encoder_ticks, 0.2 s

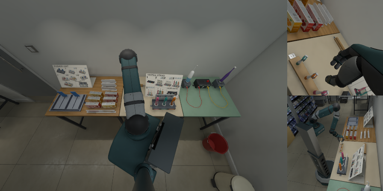R joints 54 62 141 -60 -10, 257 -260 174, -8 -7 -99, 69 -72 0, 30, tips 15 25 125, 24 69 125, 6 69 125. Torso joints 937. Base. Head -64 57. Camera -29 110 1055, 24 -48 -84, -90 -44 0
2667,2759,3649,1360,1931,30,15,25,125,24,69,125,6,69,125,937,0,0,2048,1322,2701

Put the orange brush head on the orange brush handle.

2649,2824,3613,1329,1935,29,15,25,125,24,70,126,6,69,125,937,0,0,2048,1322,2701
